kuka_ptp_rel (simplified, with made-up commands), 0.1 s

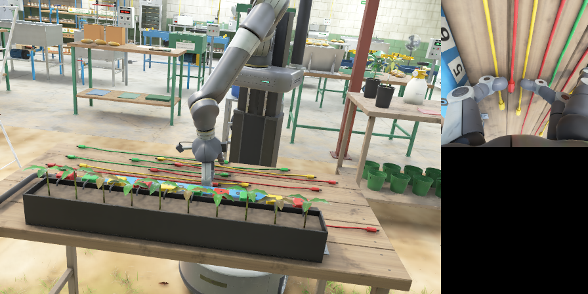R joints -27 64 -29 98 38 51 113, 557 59 11, -16 9 -98, -93 -33 13, 24, tips 0 -25 159, 30 125 157, 0 22 161, -30 125 157. Torso joints 874. Base. Camera 1640 534 572, -87 -36 -34, -41 91 9

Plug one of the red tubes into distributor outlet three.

PTP_REL {A1 -0.78, A2 0.37, A3 -0.37, A4 -0.06, A5 -0.14, A6 -0.39, A7 0.83}
GRIP(25.7)
